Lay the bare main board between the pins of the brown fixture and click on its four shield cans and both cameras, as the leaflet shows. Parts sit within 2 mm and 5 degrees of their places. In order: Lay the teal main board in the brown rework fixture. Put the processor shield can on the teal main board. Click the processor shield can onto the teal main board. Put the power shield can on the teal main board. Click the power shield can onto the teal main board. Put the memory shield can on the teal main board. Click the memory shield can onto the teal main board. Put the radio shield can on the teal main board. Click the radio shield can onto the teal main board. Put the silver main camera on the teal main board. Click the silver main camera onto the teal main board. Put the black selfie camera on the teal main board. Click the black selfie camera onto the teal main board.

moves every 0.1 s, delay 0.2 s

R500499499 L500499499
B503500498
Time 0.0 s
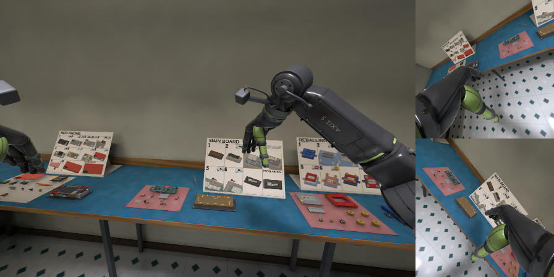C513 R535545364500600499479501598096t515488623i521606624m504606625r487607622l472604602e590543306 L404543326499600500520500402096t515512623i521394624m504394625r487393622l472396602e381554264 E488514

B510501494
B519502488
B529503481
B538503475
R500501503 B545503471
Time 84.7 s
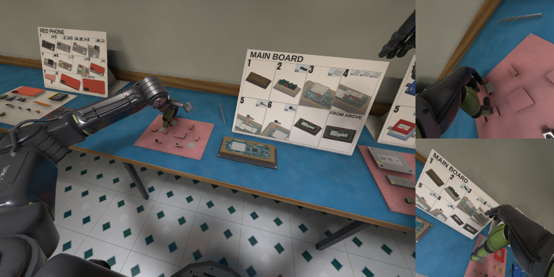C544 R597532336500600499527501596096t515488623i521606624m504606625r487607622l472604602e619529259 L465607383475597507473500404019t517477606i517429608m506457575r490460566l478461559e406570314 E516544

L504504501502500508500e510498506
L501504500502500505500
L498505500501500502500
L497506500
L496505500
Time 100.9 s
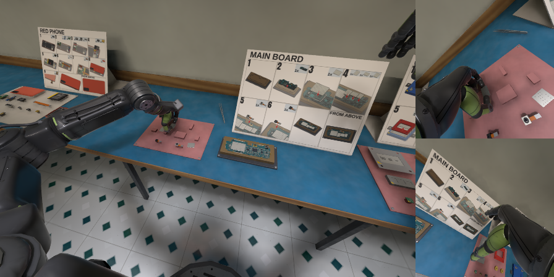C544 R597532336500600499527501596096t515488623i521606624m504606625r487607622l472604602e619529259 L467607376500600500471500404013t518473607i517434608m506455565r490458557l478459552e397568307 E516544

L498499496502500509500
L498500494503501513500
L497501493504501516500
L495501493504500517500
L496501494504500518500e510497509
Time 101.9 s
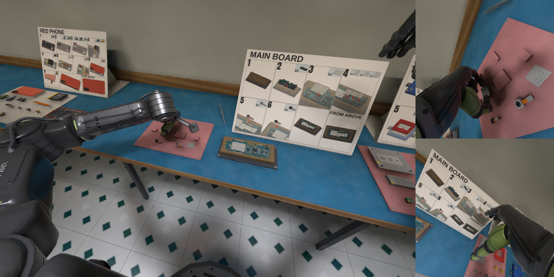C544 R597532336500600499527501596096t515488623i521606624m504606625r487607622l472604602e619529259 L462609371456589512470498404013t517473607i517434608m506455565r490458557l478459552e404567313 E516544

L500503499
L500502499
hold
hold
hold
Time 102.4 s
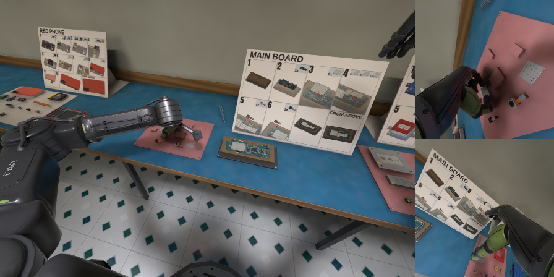C544 R597532336500600499527501596096t515488623i521606624m504606625r487607622l472604602e619529259 L461610371449585514470498404014t517473607i517434608m506455565r490458557l478459552e406568315 E516544

L500501499
hold
hold
Lt500498499i501503499
Lt501500500i500501500
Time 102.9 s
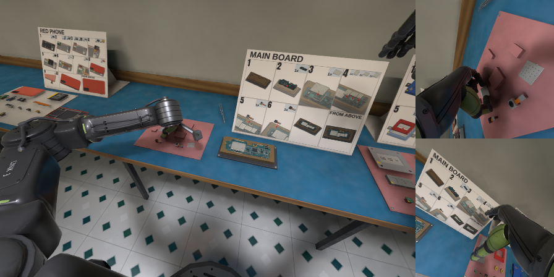C544 R597532336500600499527501596096t515488623i521606624m504606625r487607622l472604602e619529259 L461610371449585514471498404014t517473607i517434608m506455565r490458557l478459552e406568315 E516544

Lt500502500i500498500
Lt499505501i499495500
Lt499507501i499492500m500501502r500500502l500500502
Lt499505500i499495500m500501505l501502503
Lt500502499m500500506r500502506l501502503
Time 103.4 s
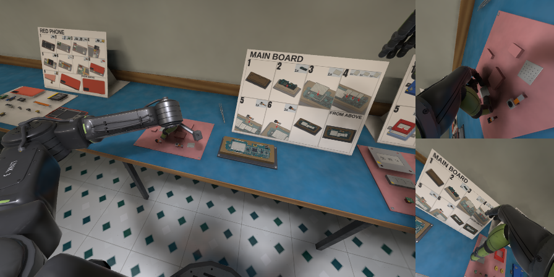C544 R597532336500600499527501596096t515488623i521606624m504606625r487607622l472604602e619529259 L461611371449585513470497405017t517475607i517432608m506455565r490458557l478459552e406568315 E516544

Lm500500506l500501502
L500498499m500500504r500499503l500500502
L500497499m500500503r500500502
L501495498r500500502l500500502
L503493498m500500501
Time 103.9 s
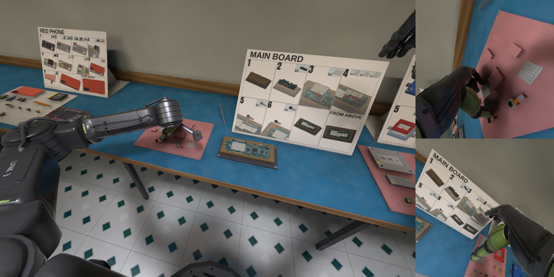C544 R597532336500600499527501596096t515488623i521606624m504606625r487607622l472604602e619529259 L461611371449585513470497404024t516480606i516427608m506456573r490459563l478460556e406568315 E516544

L503493499500500498500r500500502l500500502
L501494500499500494500
L498494500497500489500l501500501
L496494499496500484500
L495493500494499479500l501500501
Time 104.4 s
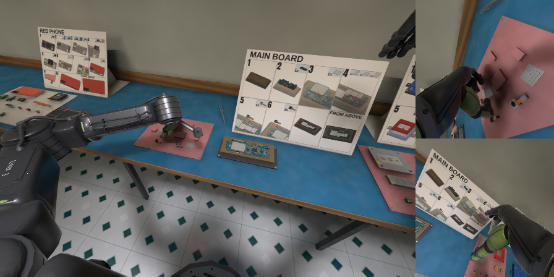C544 R597532336500600499527501596096t515488623i521606624m504606625r487607622l472604602e618529259 L462608371453587513470498405024t517480606i516427608m506456574r490459566l478460559e406567314 E516544

L494492501493499474500
L492491501493499472500
L491491501492499471500
L490492501492499470500
L489495501493499470500
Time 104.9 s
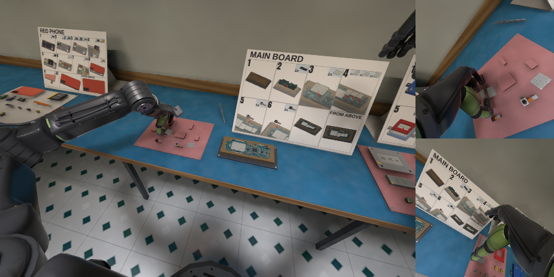C544 R597532336500600499527501596096t515488623i521606624m504606625r487607622l472604602e619529259 L461605371492600501471499404024t516480606i516427608m506456574r490459566l479461560e394566305 E516544

L489496502493498473500
L490497502494498477500e489497485
L493499501496499482500e492496489
L495499500497499487500
L497499499498500491500
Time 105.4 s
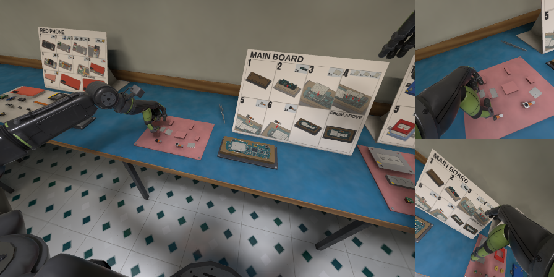C544 R597532336500600499527501596096t515488623i521606624m504606625r487607622l472604602e619529259 L458603371543590488473500404024t516480606i516427608m506456574r490459566l479461560e384565293 E516544

L499499499
L500499499499500499500
hold
hold
hold
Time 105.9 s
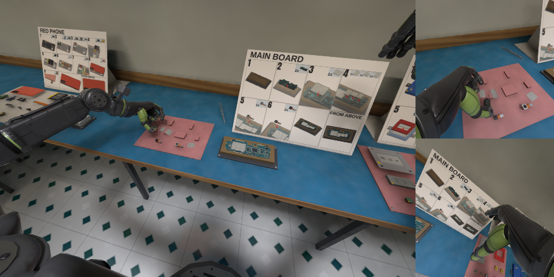C544 R597532336500600499527501596096t515488623i521606624m504606625r487607622l472604602e619529259 L457603372555582485473500404024t516480606i516427608m506456574r490459566l479461560e383565291 E516544

hold
hold
L501499499
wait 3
Lt500500501i500499502
Lt501504509i499492510
Lt502515516i498481516
Lt500526515i499475512
Lt498525507i500482505
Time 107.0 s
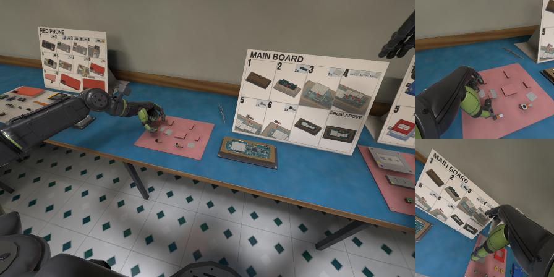C544 R597532336500600499527501596096t515488623i521606624m504606625r487607622l472604602e619529259 L457603372555582484474499404030t517483613i515420616m506456574r490459566l479461560e383565291 E516544

Li501491500
Lt498507498i500495499
Li500497499
hold
hold
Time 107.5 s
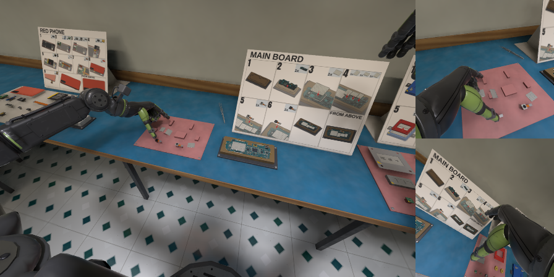C544 R597532336500600499527501596096t515488623i521606624m504606625r487607622l472604602e619529259 L457603372555582484473499404071t515511623i515395624m506456574r490459566l479461560e383565291 E516544

L501499498t500494501i500503501
L502501498t500482502i500512502
L504502498i500512501
L505503498t500487500i500509499
L505504498t500489499i500504498
L504503498t500487500i500509500
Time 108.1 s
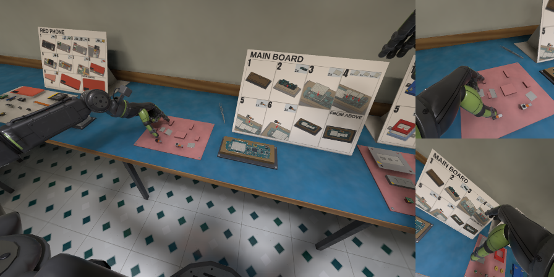C544 R597532336500600499527501596096t515488623i521606624m504606625r487607622l472604602e619529259 L458603371555582484474499404051t515498625i515407627m506456574r490459566l479461560e383565291 E516544

L503501499t500489500i500513500
L502500499t500497500i500512500
Lt500498500i500505500
Li500504500
Lt500498500
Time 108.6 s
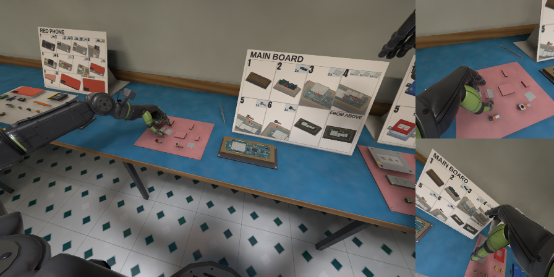C544 R597532336500600499527501596096t515488623i521606624m504606625r487607622l472604602e619529259 L460605371555582484473499404028t515482624i515422625m506456574r490459566l479461560e384566292 E516544

Lt500498500i500505500r500500499
Lt501491498i501511498m500500498r500500497l500500498
Lt500497499i500504499m500501500r500500499l500501500
L501499500t500501500i500497500m500500501r500500501
L502502500l500500501
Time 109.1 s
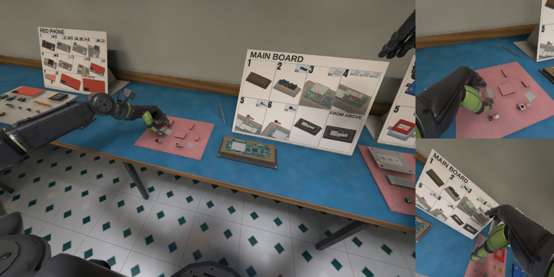C544 R597532336500600499527501596096t515488623i521606624m504606625r487607622l472604602e619529259 L460605371555582484473499404020t515478624i515430625m506456574r490459565l479460559e383566292 E516544

L503504499
L503505499
L503505499
L502503500
L502501500
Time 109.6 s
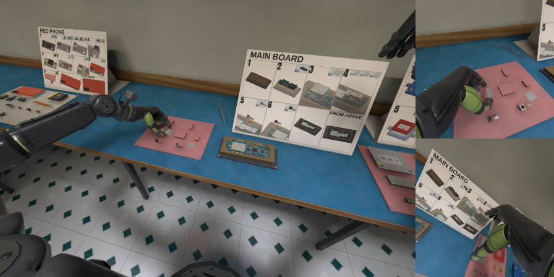C544 R597532336500600499527501596096t515488623i521606624m504606625r487607622l472604602e619529259 L461607371555582485474500404022t515479624i515427625m506456574r490459566l478461560e384567292 E516544

hold
hold
hold
Lt499495500i499504500
hold
Li500504500
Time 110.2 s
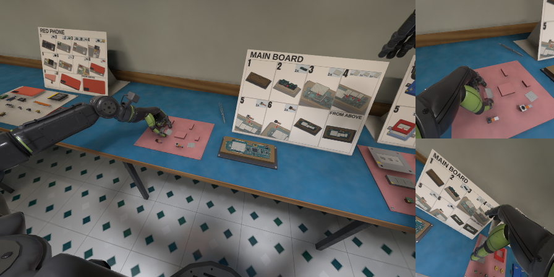C544 R597532336500600499527501596096t515488623i521606624m504606625r487607622l472604602e619529259 L461608371555582484474499404023t516479624i515427625m506456574r490459566l478461560e384567293 E516544

L500500498t499496500i500505500
hold
Lt499497500i500504500
Lt499500500i500501500
Lt500496499i501505499m500500498r500500498l501500499
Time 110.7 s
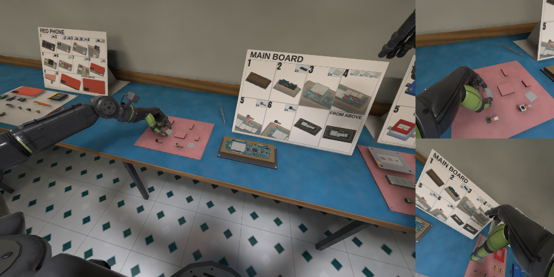C544 R597532336500600499527501596096t515488623i521606624m504606625r487607622l472604602e619529259 L461608371555582485474500404015t516474624i515432626m506456574r490459566l478461560e384567293 E516544

Lt500495499i501506499m500500497r500500497l501500497
Lt500494499m500500497r500500497
Lm500500497r500500497l500500497
Lm500500497r500500497
Li500506499m500500497r500500497l500499498
Lm500500497r500499498
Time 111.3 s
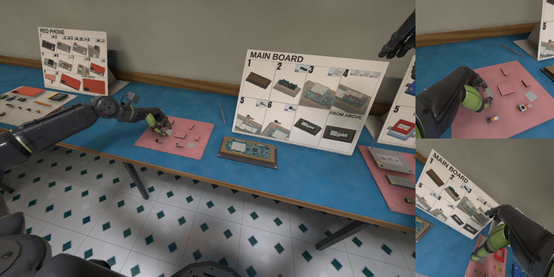C544 R597532336500600499527501596096t515488623i521606624m504606625r487607622l472604602e619529259 L461608371555582484474500404013t516473624i516434626m506456571r490460563l479461556e384567293 E516544

hold
L501499499
L500498499
L500496499
L501493499t500496499i501504499l500500499
L501491499
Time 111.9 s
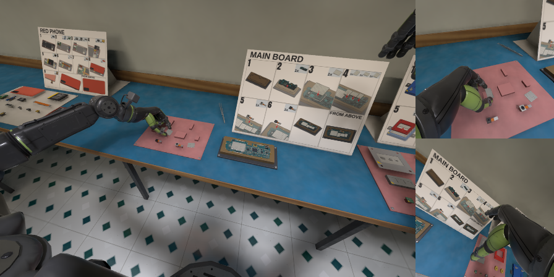C544 R597532336500600499527501596096t515488623i521606624m504606625r487607622l472604602e619529259 L462608371555582484473499404013t516473624i515434626m506456567r490459560l479460554e384567293 E516544

L501491499t499497500i500503499m500500501l501500500
L501492499
L500493499i499502501m500500507r500501506l500501506
Lt500498501i500501501
Lt500498501i500503501
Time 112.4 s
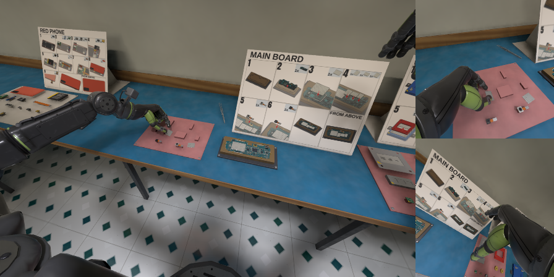C544 R597532336500600499527501596096t515488623i521606624m504606625r487607622l472604602e619529259 L462605371555582484474499404006t515468624i516439624m507456567r490459560l479460554e384566293 E516544

L501499499t500496500i501505500
Lt500495500i501506500
Lt500495500i501506500
Lt500496500i501506500
Lt500505500i500498500
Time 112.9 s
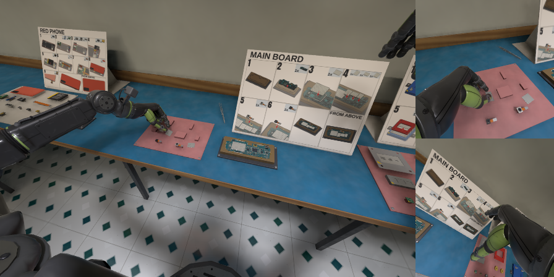C544 R597532336500600499527501596096t515488623i521606624m504606625r487607622l472604602e619529259 L462604371555582484474499404000t515464624i516444626m506456574r490460566l478461560e384566293 E516544

Lt500518500i498478500
Li498479501
Li499482499
Li500495499
Li500499499
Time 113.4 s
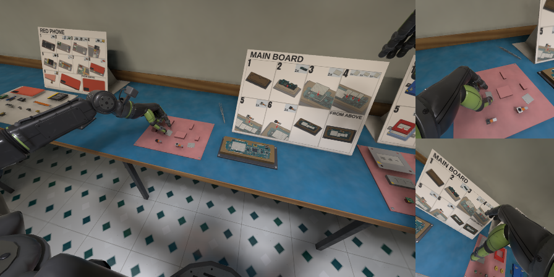C544 R597532336500600499527501596096t515488623i521606624m504606625r487607622l472604602e619529259 L462604371555582484474499404017t515475625i515431627m506456574r490460566l478461560e384566293 E516544

Li500501499
hold
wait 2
L506499496t500495500i500505500
L512501494
L513505494501500499500t500495500i500505500
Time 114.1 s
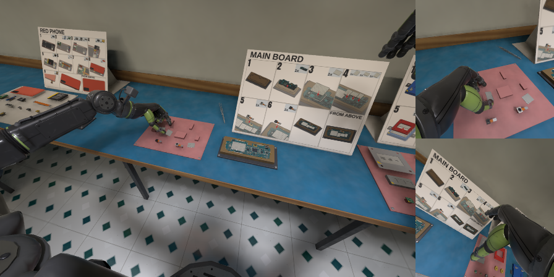C544 R597532336500600499527501596096t515488623i521606624m504606625r487607622l472604602e619529259 L462604371555582484474499404023t515479625i515427625m506456574r490460566l478461560e384566293 E516544

L510509495t500495500i500505500
L505508497t500496500i500505500
L501506498t500495500i500505500
L500504499t499496500i500505500
L500502499t499496500i500505500
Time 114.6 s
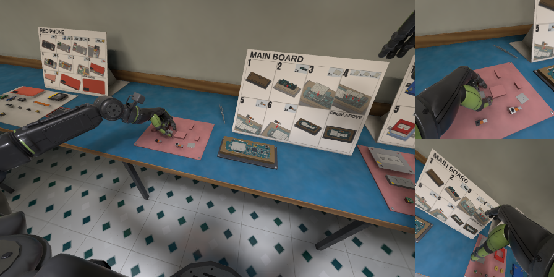C544 R597532336500600499527501596096t515488623i521606624m504606625r487607622l472604602e619529259 L467607369556582485473501404011t516472625i515435625m506456574r490460566l478461560e385568293 E516544

L500503499t499495500i501505500
Lt498494500i500504500
L500503500t498496499i500504499
Lt499488496i502511496m500500498r500500499l501500498
Lt499488496i502511496m500500497r500500497
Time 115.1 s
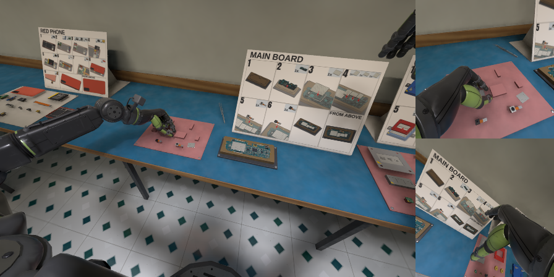C544 R597532336500600499527501596096t515488623i521606624m504606625r487607622l472604602e619529259 L467608369556582485473501404002t517467625i516442626m506456574r490460566l478461560e385568293 E516544

Lt499488496i502510497m500500497l501500497
Lt498492497i501507498m500500497r500500497
L500498499t497500500i499499501m500500497r500500497l501500497
L500496499500500501500m500500497r500500497l500500498
L501496499501500504500t498500501i500500501m500500505r500500505l500500504
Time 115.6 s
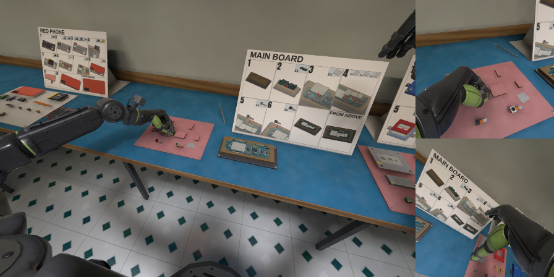C544 R597532336500600499527501596096t515488623i521606624m504606625r487607622l472604602e619529259 L467609369556582485473501404000t518460623i517449624m507456570r490460562l479461557e385568293 E516544

L502496499502500507500t499498501i500502501
L502496499503500511500
L503496498504500514500l500500501
L503497498504500515500t500495498i501506498m500500499r500500499l500500499
L503497499504500516500m500500497r500500497l500500497
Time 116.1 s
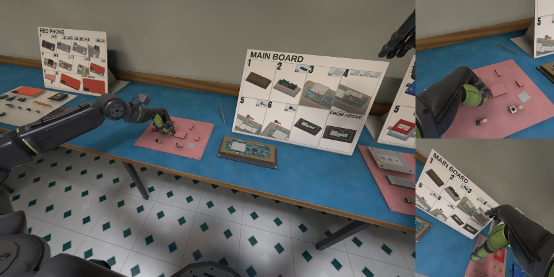C544 R597532336500600499527501596096t515488623i521606624m504606625r487607622l472604602e619529259 L467608369547587487473500404000t516460625i516447626m507456574r490460566l479461560e386567295 E516544

L503498499504500516500m500500497
L503498498504500516500m500500497r500500497l500500498
L503498498505500516500t500495499m500500497r500499498l500499498
L503498499505500516500r500499498
L503499498504500515500
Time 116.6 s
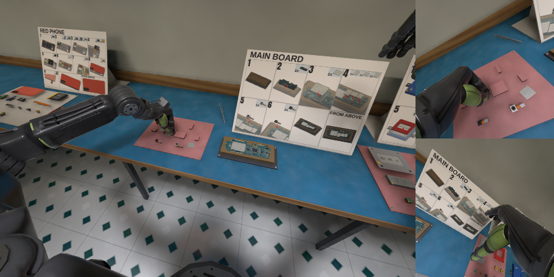C544 R597532336500600499527501596096t515488623i521606624m504606625r487607622l472604602e619529259 L467607369519598495473500404000t516460624i517449625m507456570r490460563l479461557e390567301 E516544

L503499498504500516500e515497515
L503499498504500516500
L503499499504500515500
L503500499503500512500
L502499499502500509500
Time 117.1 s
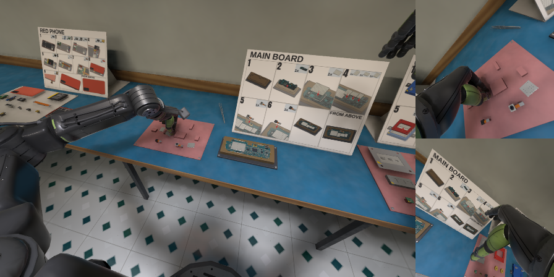C544 R597532336500600499527501596096t515488623i521606624m504606625r487607622l472604602e619529259 L467607369489599503474500404000t516460625i517449625m507456568r490459561l479460555e398567308 E516544

L501500499501500505500
L500502499
L500502499
L500502499
hold
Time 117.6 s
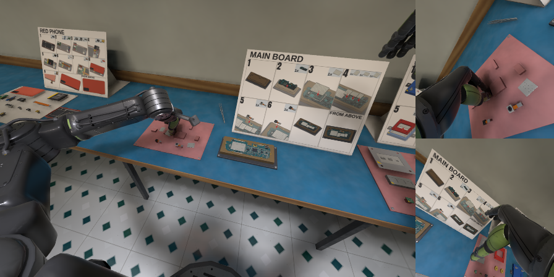C544 R597532336500600499527501596096t515488623i521606624m504606625r487607622l472604602e619529259 L468608369475597507474500404000t515460625i517449625m507456568r490459561l479460555e402567312 E516544

L499502499500500500500
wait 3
L500501499
L500499499
L499499499
L498499499
L497499500
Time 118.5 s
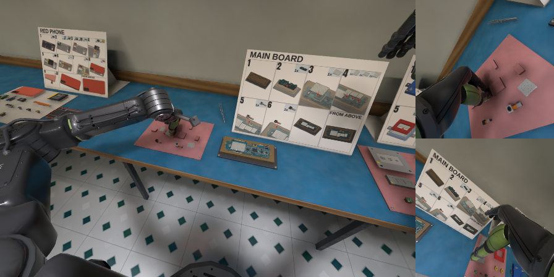C544 R597532336500600499527501596096t515488623i521606624m504606625r487607622l472604602e619529259 L468608369475597507474500404000t515460625i517449625m507456568r490459561l479460555e402567312 E516544

L497499500
L497499500
L497499500
L497499500
hold
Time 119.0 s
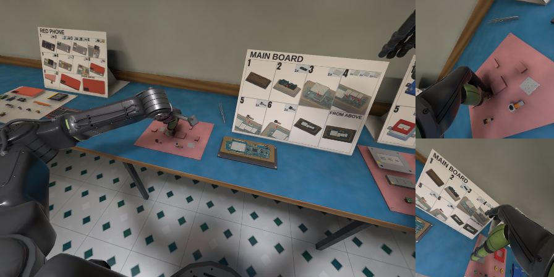C544 R597532336500600499527501596096t515488623i521606624m504606625r487607622l472604602e619529259 L467608369475597507474500404000t515460625i517449625m507456568r490459561l479460555e401567311 E516544

hold
hold
L499499499
hold
hold
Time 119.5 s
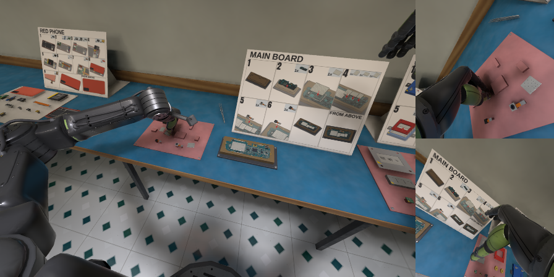C544 R597532336500600499527501596096t515488623i521606624m504606625r487607622l472604602e619529259 L466608369475597507474500404000t516460625i517449625m507456568r490459561l479460555e401567311 E516544

hold
hold
L499499500
L499500500
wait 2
L498500500
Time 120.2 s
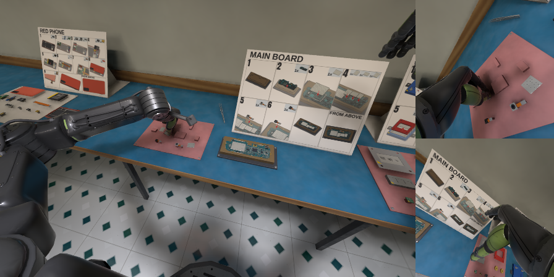C544 R597532336500600499527501596096t515488623i521606624m504606625r487607622l472604602e619529259 L466608369475597507474500404000t516460625i517449625m507456568r490459561l479460555e401567311 E516544

hold
L497500500
L497500500
L497500500
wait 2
L499500499
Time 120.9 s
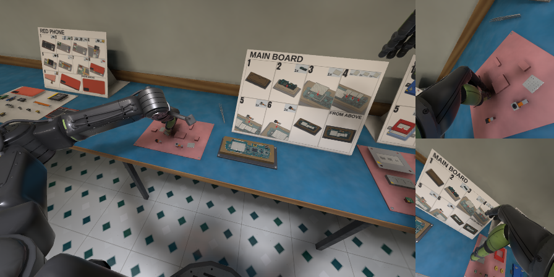C544 R597532336500600499527501596096t515488623i521606624m504606625r487607622l472604602e619529259 L465607370475597507474500404000t516460625i517449625m507456568r490459561l479460555e400567311 E516544

L500498499t499499499i500501500m500500501r500500501l500500501
L500496499500500498500t499506499i499493500m500500504r500500502l500500502
L500494499499500496500t499510500i498486501m500500506r499499503
L497491500498500493500t500510500i499487500r500500502l500500502
L495490501498500490500i499494499r500500502
L490492502497500488500i500499499
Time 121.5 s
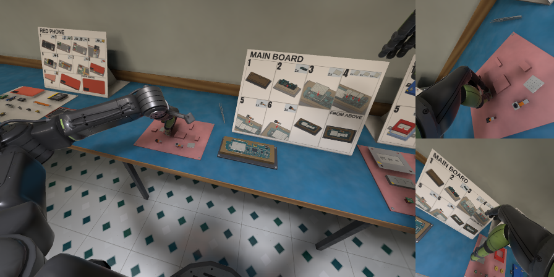C544 R597532336500600499527501596096t515488623i521606624m504606625r487607622l472604602e619529259 L465606369478597506474500403000t515465624i516442626m507456572r490459563l478460557e399566310 E516544

L487495502497500487500r500501501l500501501
L486497503497500487500r500501501
L487499503497500489500
L491500502498500492500l501500501
L495501501499500495500
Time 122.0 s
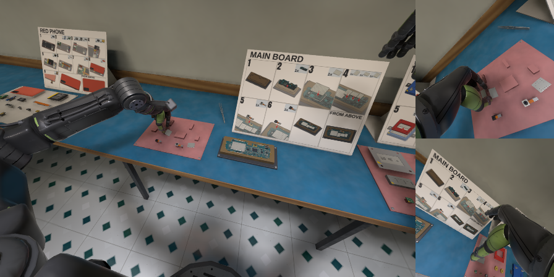C544 R597532336500600499527501596096t515488623i521606624m504606625r487607622l472604602e619529259 L460604371500600500474500403010t515471624i515436625m507456575r490460566l478461559e392565303 E516544

L497500500500500497500
hold
hold
hold
L502500498500502503500
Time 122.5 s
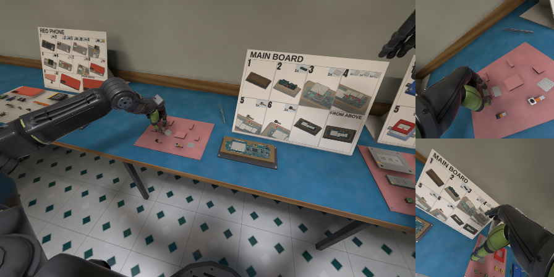C544 R597532336500600499527501596096t515488623i521606624m504606625r487607622l472604602e619529259 L458604372509600498474501403010t515471624i515436625m507456575r490460566l479461560e389565299 E516544

L504502498501503505500
L504504498502503506500
L502505498502502505500
L500504499501501503500
L500504499
